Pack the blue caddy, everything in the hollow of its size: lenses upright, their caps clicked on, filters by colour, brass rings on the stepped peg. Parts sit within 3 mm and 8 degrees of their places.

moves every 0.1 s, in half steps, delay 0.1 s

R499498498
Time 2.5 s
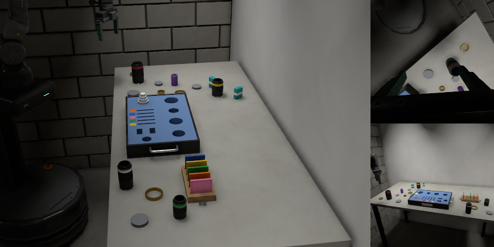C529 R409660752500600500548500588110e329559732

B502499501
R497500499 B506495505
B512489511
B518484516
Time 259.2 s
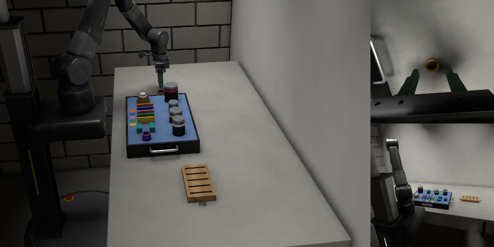C529 R470713730500600500488500599056e428576706

hold
R498514498
R498528498
R500536498
R500536498
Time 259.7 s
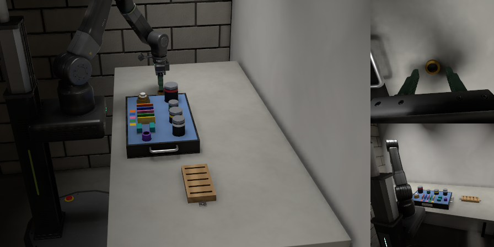C529 R470718729500600500488500599056e429578708

R498530498
R498524498
R498512500
hold
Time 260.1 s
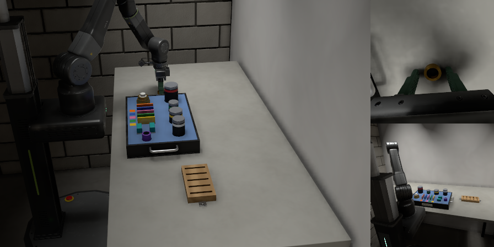C529 R471724729500600500488500599056e433582712

R498498498
R498498498500500500471
hold
hold
hold
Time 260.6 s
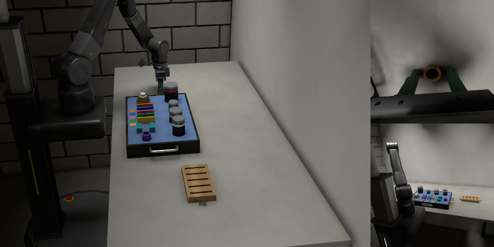C529 R470724730500600500488500599048e433582713

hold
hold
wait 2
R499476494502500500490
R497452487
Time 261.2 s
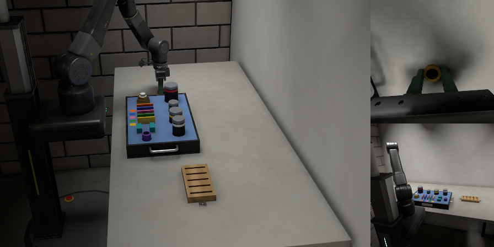C529 R470724729500600500488500599034e433582713

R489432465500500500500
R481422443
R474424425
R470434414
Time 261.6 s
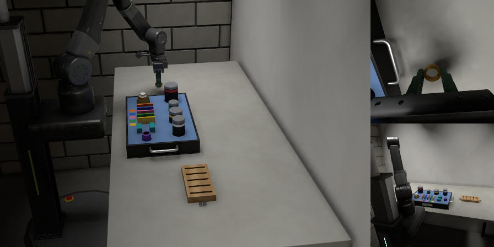C529 R468709721500600500488500599034e426573702

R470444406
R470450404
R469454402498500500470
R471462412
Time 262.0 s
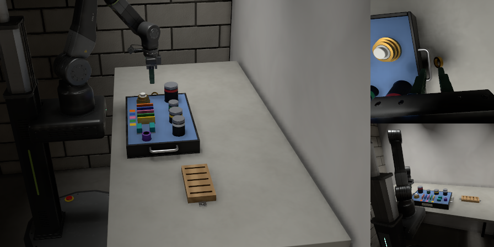C529 R461697701500600500488500599024e415562684

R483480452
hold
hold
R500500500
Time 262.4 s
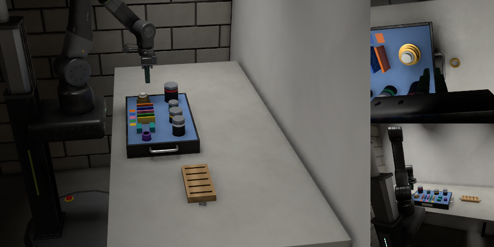C529 R459693692500600499488501599000e408559676

hold
hold
R503504513500514500540
R507510528500530500540
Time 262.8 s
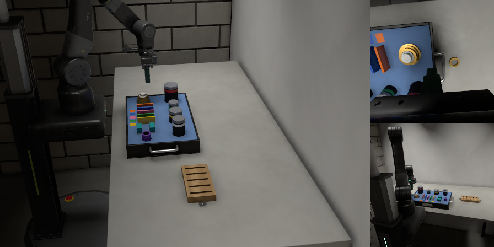C529 R459694693500600499492501600000e409559676

R507514534500542500540
R508516532502548500540
R507516528502550500524
R505514526500552500500
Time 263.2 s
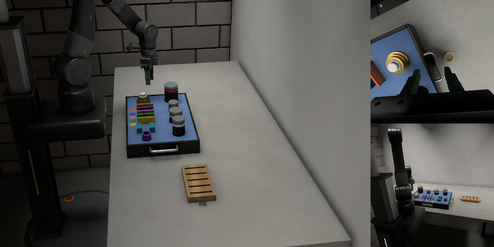C529 R460697699500600500521500598055e412561680

R505514526500552498500
R505516524500552498500
R504516521500552500500
R504518521502552500500
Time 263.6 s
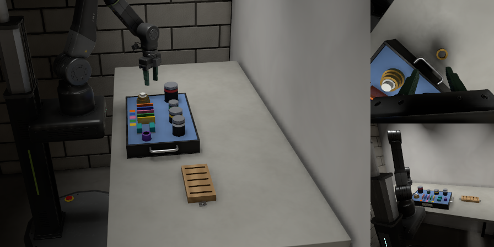C529 R462701705500600499561501579055e416563687

R506520522502552500500
R504524519500552500500
R504528519500550500500
R504534519500548500500
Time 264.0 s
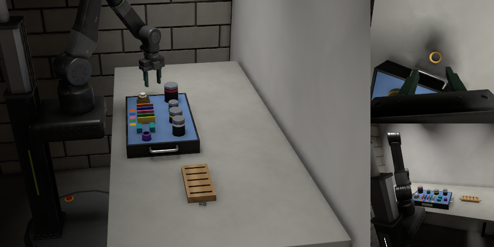C529 R463706710500600500586500550055e421567693

R503540513500532500500
R500540508
R500524502502502498500
hold
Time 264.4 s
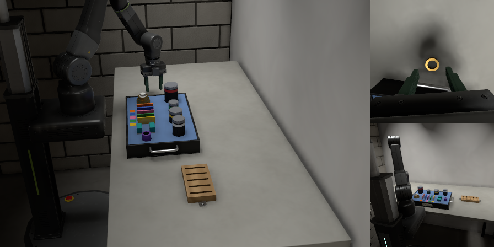C529 R464714713500600500593500537055e426571699

R498498498500500500500
hold
hold
R498514498
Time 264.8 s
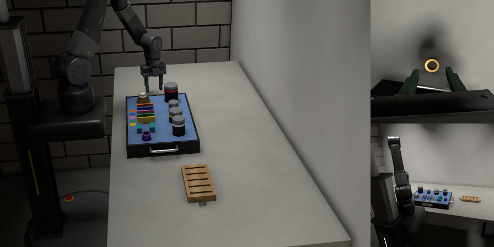C529 R464714713500600500593500537055e426571699

R498528498
R498536500
R500536500
R498532498
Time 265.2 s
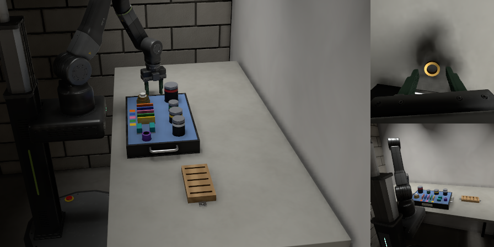C529 R464721713500600500593500537055e431576704

R498524498
R498512498
hold
hold
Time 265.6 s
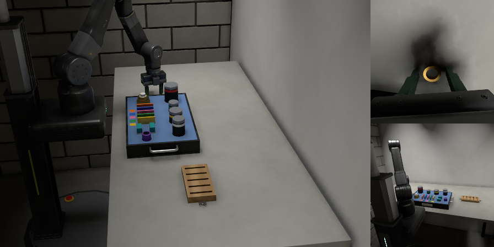C529 R464724712500600500593500537055e433578706

R498498500500500500472
hold
hold
hold
hold
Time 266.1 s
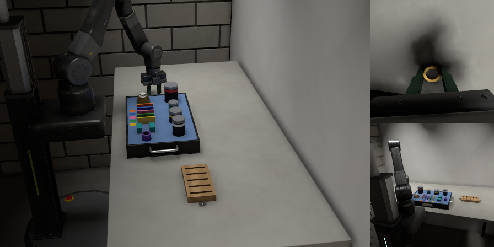C529 R463724713500600500593500537034e433578706

hold
hold
R500500498502500500490
hold
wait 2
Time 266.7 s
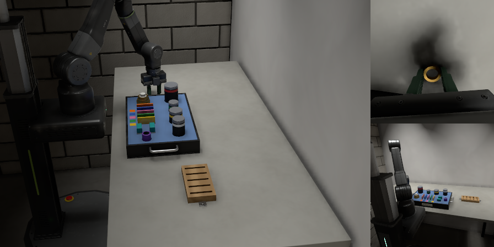C529 R464724713499600500593500537034e434578706

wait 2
R498480498
R499456496500498500500
R496432489500488500500
R493418482500478500500
